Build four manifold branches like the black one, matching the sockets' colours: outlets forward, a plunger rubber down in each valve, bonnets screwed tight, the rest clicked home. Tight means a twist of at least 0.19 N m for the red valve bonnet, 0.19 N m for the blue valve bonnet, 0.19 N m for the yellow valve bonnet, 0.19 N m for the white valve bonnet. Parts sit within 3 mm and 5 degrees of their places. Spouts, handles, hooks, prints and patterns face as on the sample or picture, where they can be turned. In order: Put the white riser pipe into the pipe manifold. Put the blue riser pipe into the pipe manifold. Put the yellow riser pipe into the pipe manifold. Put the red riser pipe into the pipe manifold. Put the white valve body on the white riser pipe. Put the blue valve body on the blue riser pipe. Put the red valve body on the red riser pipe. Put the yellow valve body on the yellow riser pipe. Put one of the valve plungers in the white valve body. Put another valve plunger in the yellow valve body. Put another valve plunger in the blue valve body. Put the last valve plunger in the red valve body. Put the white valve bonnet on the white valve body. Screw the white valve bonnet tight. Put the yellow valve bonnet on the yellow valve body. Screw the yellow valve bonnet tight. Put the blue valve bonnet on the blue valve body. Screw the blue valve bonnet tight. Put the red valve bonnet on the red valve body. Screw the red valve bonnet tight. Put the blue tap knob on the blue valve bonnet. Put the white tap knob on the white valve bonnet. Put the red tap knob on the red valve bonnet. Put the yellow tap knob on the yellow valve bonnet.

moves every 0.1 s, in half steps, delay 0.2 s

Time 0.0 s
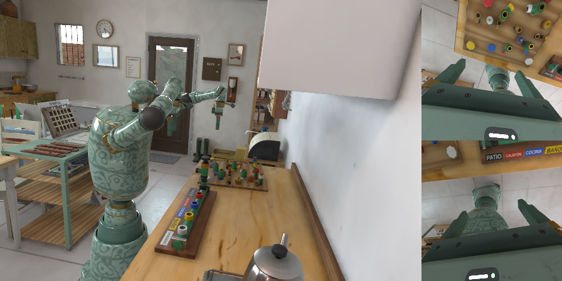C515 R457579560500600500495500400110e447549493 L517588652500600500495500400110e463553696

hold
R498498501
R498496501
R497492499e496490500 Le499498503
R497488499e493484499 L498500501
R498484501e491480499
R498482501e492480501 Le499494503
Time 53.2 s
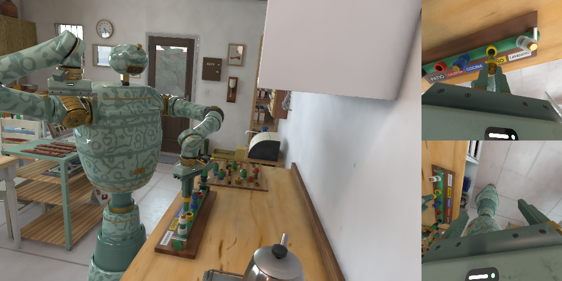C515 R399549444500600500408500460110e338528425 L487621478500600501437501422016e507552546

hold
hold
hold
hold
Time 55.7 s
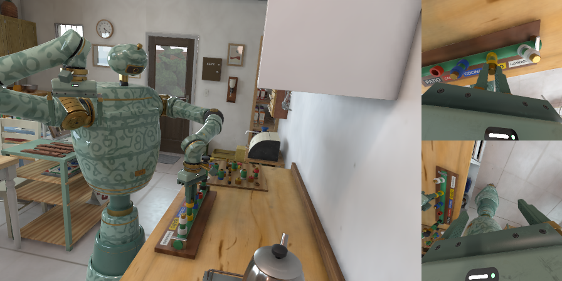C515 R402549441500600500409500458110e342528420 L489627477501600501440501420016e506556545

L498526501
L501532502
L501534502
hold
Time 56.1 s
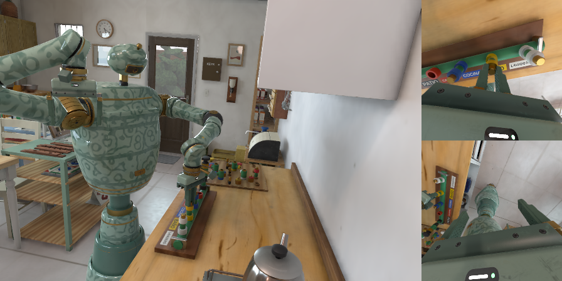C515 R401548442500600500409500458110e342528420 L489629477501600500440501420016e506557545

hold
hold
L501516502
L501500502
L500496500
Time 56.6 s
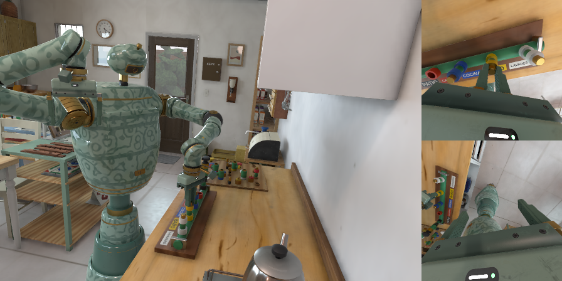C515 R402549442500600500409500458110e342529420 L489629477501600500440501420016e506557545

hold
L500494500
hold
L500496500500500500517
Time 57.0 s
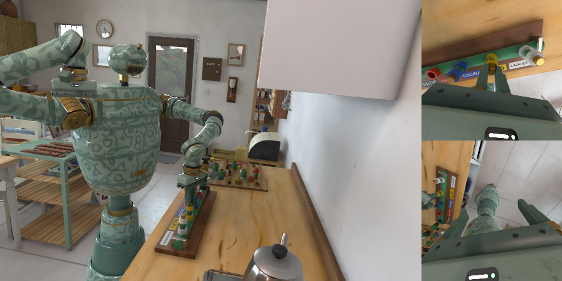C515 R402549441500600500409500458110e342528420 L489629477501600500440501420016e506557545

hold
hold
hold
L501496502
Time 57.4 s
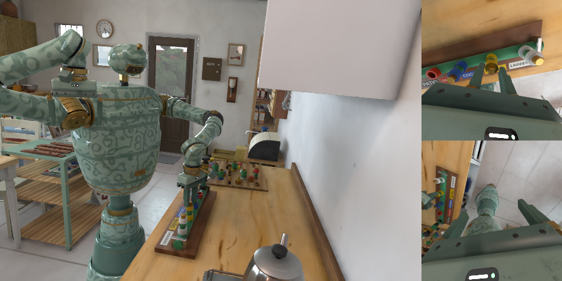C515 R402549441500600500409500458110e342528420 L489628477501600500440500420033e506557545

L499476503
L502458506501500502500
L519470531
L538492560500502500500
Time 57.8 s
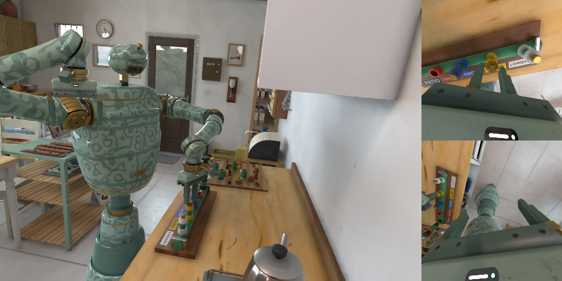C515 R402549441500600500409500458110e342528420 L489623478500600500440500420033e507554546

L552502578500504500500
L557504587501504502500
L557506591503504501500
L557506591502504499500
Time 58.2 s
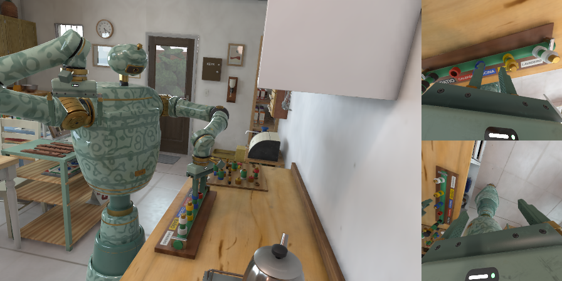C515 R402549441500600500409500458110e342529420 L499622493500600500438500422033e515553562

L556506589500504500500
L559506590501504502500
L559504590503504501500
L556504589502504499500
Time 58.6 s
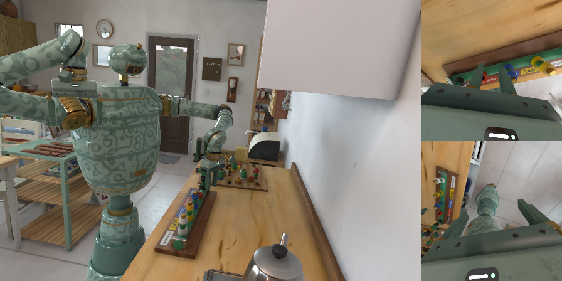C515 R402549441500600500409500458110e342529420 L512624513499600500435500424033e519553584

L556504589
L556504589500504500500
L558506589
L558506589502504499500
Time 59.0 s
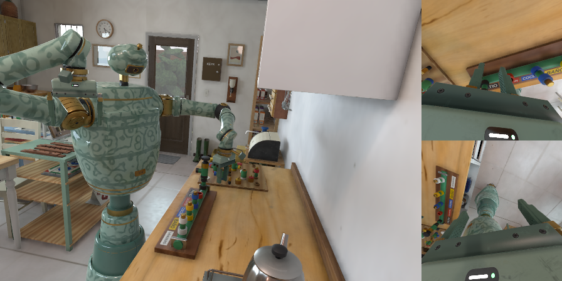C515 R402549441500600500409500458110e342529420 L524625533499600500433500426033e518554604

L558504589502504499500
L558504589
L558504589500504500500
L558504589
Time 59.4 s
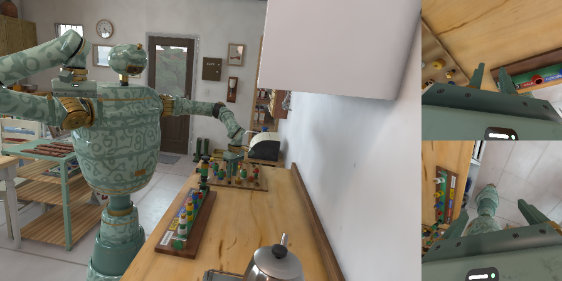C515 R402549441500600500409500458110e342528420 L537626553499600500431500427033e513555619

L556506589502504499500
L558504589502504499500
L558504589500504500500
L556504589
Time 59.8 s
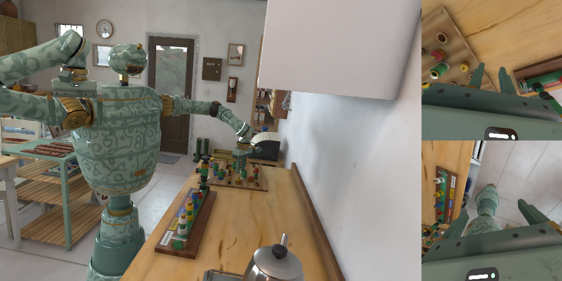C515 R402549441500600500409500458110e342528420 L550627573499600501429500430033e508555629

L558504589499504498500
L558504589501504497500
L557504587502504499500
L557506587502504499500
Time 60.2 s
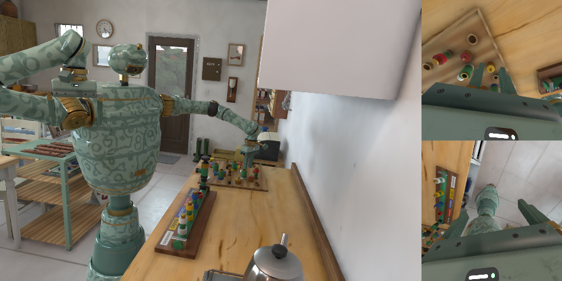C515 R402549441500600500409500458110e342528420 L563628593499600500427500432033e506556633

L558506589499504498500
L556508583499504498500
L544518564
L529524540
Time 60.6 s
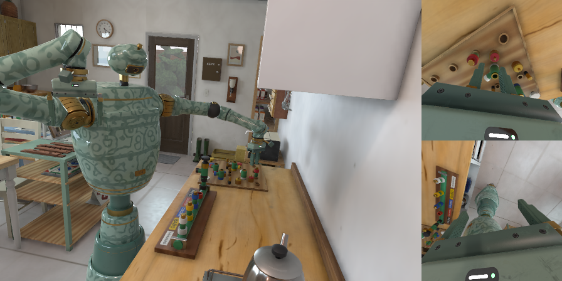C515 R402549441500600500409500458110e342528420 L575630613499600500425499434033e508558629

L517516519
hold
L500500500
hold
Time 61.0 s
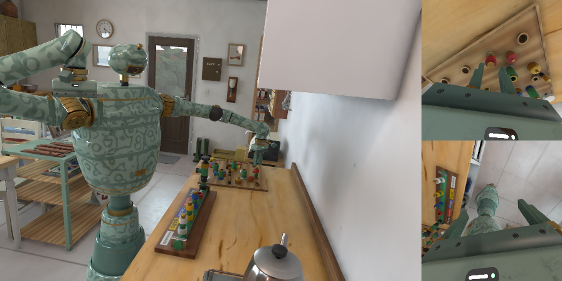C515 R402549441500600500409500458110e342528420 L579633618499600500425500434033e510560625

L500502500
L502516499e504500490
L502530499
L500530500
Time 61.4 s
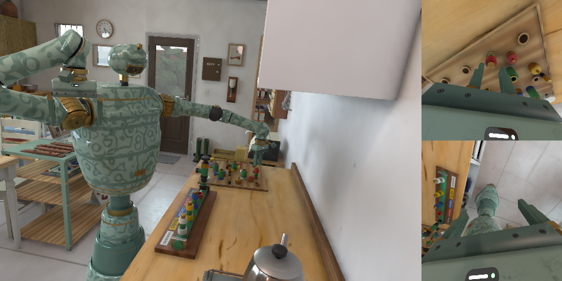C515 R402549441500600500409500458110e342528420 L579635618499600501425500434033e510561624

L499522503
L500510500
L499502498502502499467
hold
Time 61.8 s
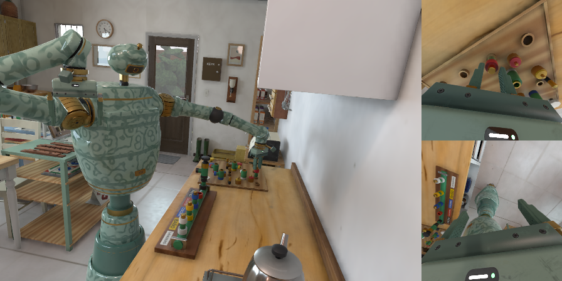C515 R402549441500600500409500458110e342528420 L580640619499600501425500434033e511563622

hold
L501500502
hold
hold
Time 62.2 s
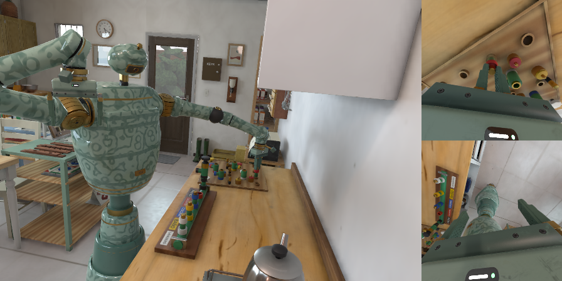C515 R402549441500600500409500458110e342528420 L580640618500600501424501435016e511563622

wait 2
L500476500
L497452497
L485442480499500498500
L474448457
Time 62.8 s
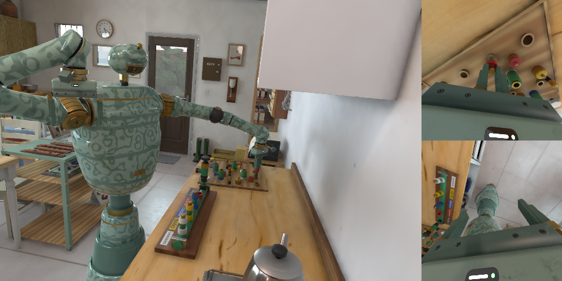C515 R402549441500600500409500458110e342528420 L580636618499600501424501435016e510560624

L460464434
L450478415499502503500
L445486408
L443488409498502501500
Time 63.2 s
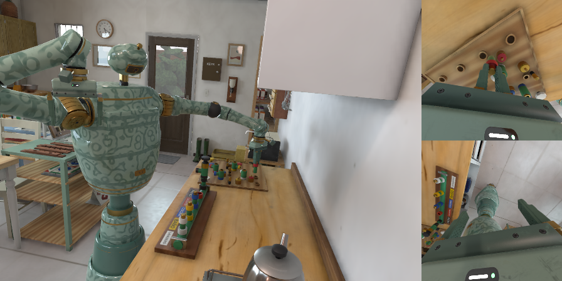C515 R402549441500600500409500458110e342528420 L573627607501600501424502435016e506556632

L441486410
L439486410499502503500
L439488410e511490485
L437488411500502500500
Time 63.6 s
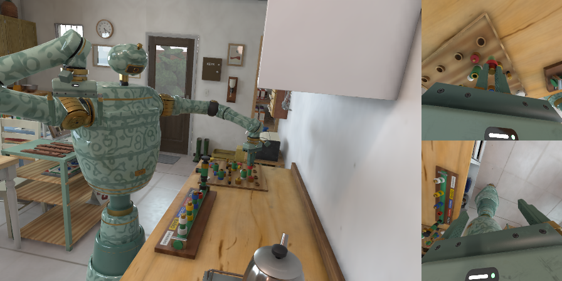C515 R402549441500600500409500458110e342528420 L561624587501600501423501436016e506555632

L434486413500502500500
L431486416499502503500
L428488419499502503500
L426488420
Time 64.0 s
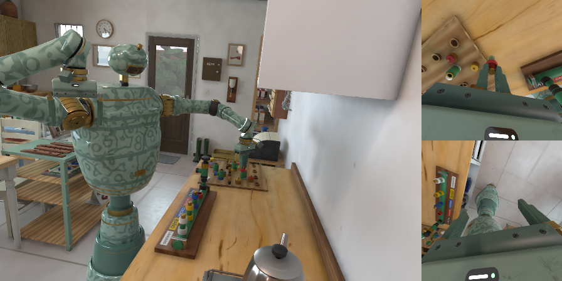C515 R402549441500600500409500458110e342528420 L547621568501600501422501437016e509553627

L425488423500502500500
L422486426
L420486431499502503500
L417488435499502503500
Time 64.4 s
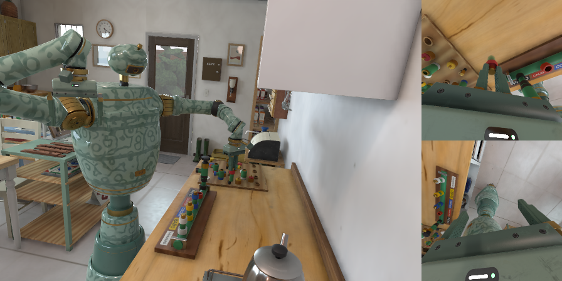C515 R402549441500600500409500458110e342529420 L531619550501600501421502438016e514552618

L417488435500502500500
L416488437500502500500
L416494437
L421502439498502501500
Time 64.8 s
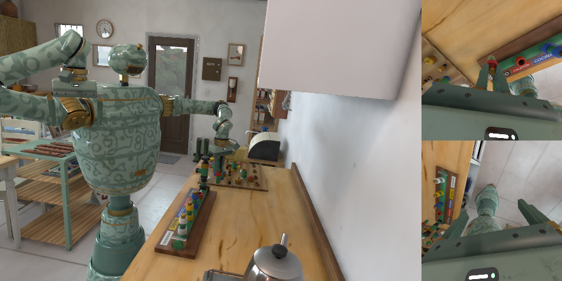C515 R402549441500600500409500458110e342528420 L513616535501600501421501439016e518551604

L441520455
L463532474
L485524489499502503500
hold
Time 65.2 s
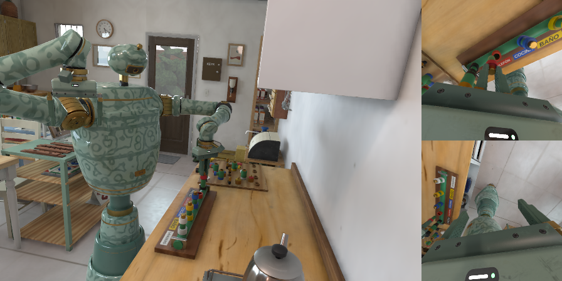C515 R402549441500600500409500458110e342529420 L498619524501600501420501440016e520552591

L501500502500500500500
hold
hold
L499508498
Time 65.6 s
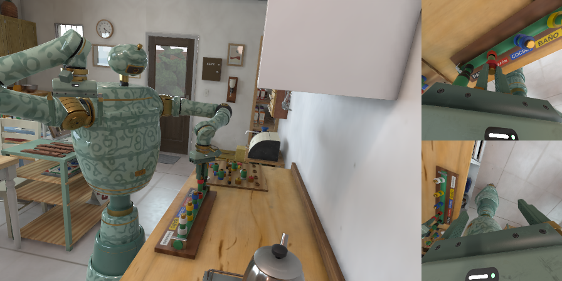C515 R402549441500600500409500458110e342529420 L497621523500600501420500440016e520553590

L497518499
L497520499
L498516501
hold
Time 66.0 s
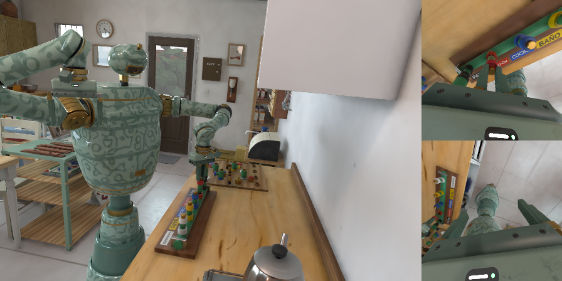C515 R402549441500600500409500458110e342529420 L496623523500600501420501440016e519555590

L500502500498500501500
L500500500
hold
L500500500
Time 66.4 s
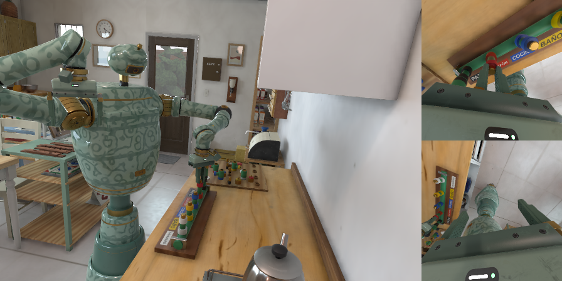C515 R402549441500600500409500458110e342529420 L496625523500600500420500441016e519556590

L500510500
L498520501
L498524501
L500522500
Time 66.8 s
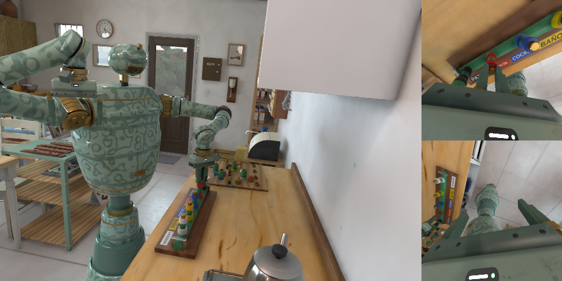C515 R402549441500600500409500458110e342529420 L496627523500600500420500441016e519558590

L500526500
L500534500
L500536500
hold
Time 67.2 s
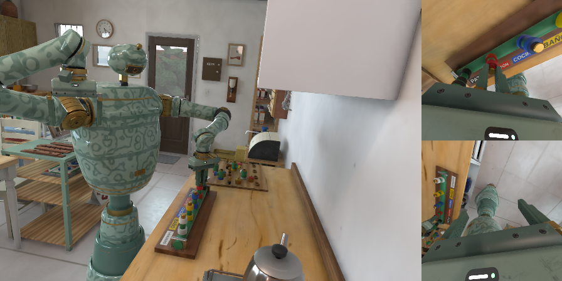C515 R401548442500600500409500458110e342528420 L496629523500600500420500440016e519558590

hold
hold
L498516501
L497500499
L497496499
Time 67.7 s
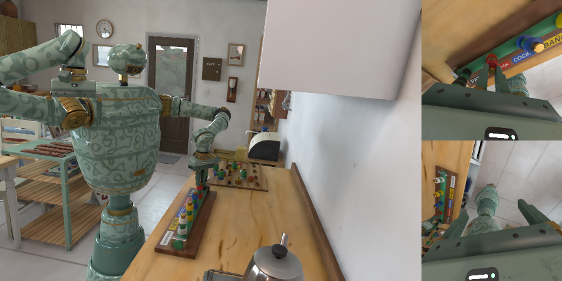C515 R402549442500600500409500458110e342529420 L497629523501600500420500440016e519558590

hold
hold
hold
L497496499500500500517
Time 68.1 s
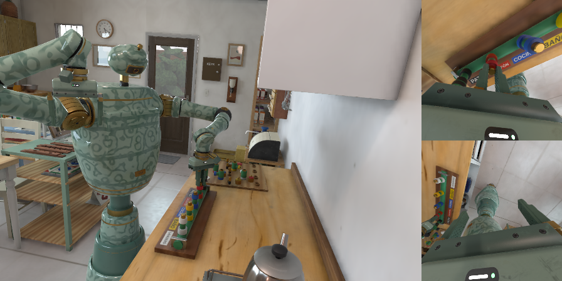C515 R402549441500600500409500458110e342529420 L497629523500600500420500440016e519558590

hold
hold
L500498500
L500496500
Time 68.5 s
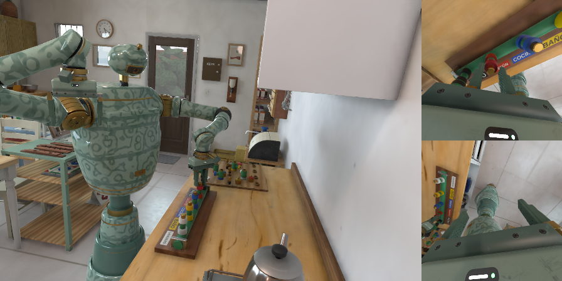C515 R402549441500600500409500458110e342529420 L496628523500600500420500440033e519558590

L500476500
L503454503
L523452514501508502500
L546464529503514501507
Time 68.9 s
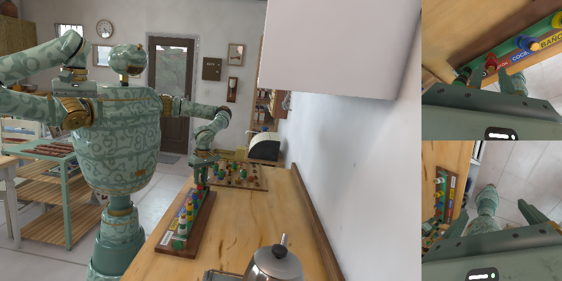C515 R402549441500600500409500458110e342529420 L497623523500600500420500440033e520554591

L569486541500518500500
L583504550500522500500
L588512557500524500500
L587514559502524499500
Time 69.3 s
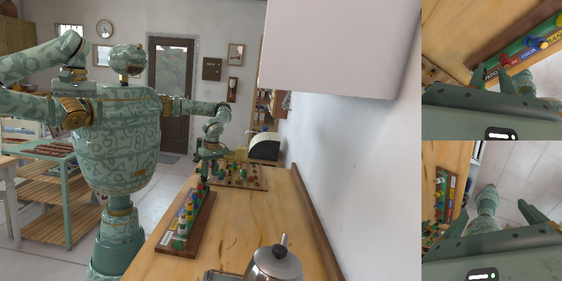C515 R402549441500600500409500458110e342529420 L511619531500600500412500452033e518553603

L584516563502524499500
L582514563499524498500
L580514569499524498500
L575516573502526499500
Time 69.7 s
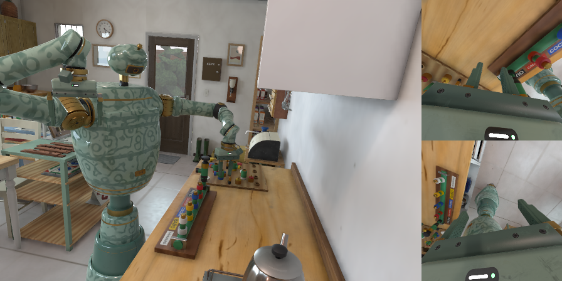C515 R402549441500600500409500458110e342529420 L530622545499600500405500469040e515556615

L569514578502526499500
L564514582499526498500
L557514585499524498500
L549514592500524500500
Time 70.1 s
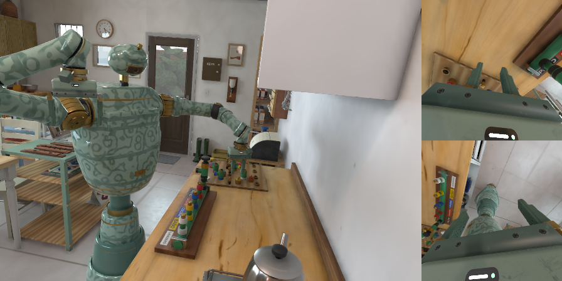C515 R402549441500600500409500458110e342529420 L545626562500600501401500488040e511557624

L540514596500526500500
L530514598499526498500
L524514600501524497500
L522514601502522499500
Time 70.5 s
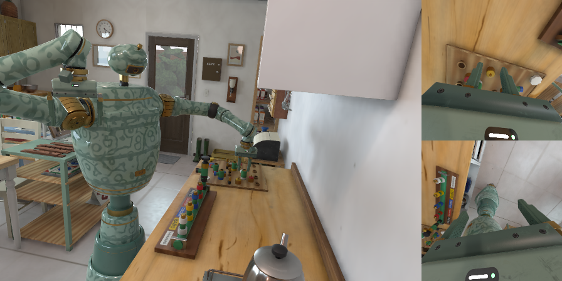C515 R402549441500600500409500458110e342529420 L554629584499600500400499507040e505557634

L520516602500522500500
L519516598500522500500
L514522576500518500500
L510528550499514498500
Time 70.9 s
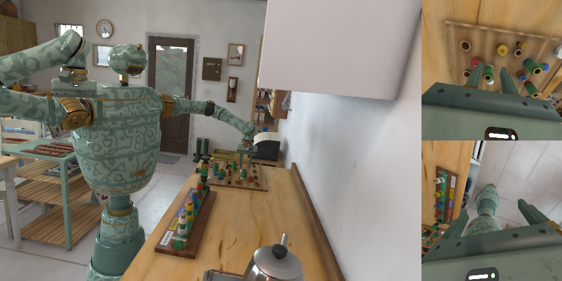C515 R402549441500600500409500458110e342529420 L559633606499600501403499524040e499556641

L506520526
L502506506502502499500
hold
hold
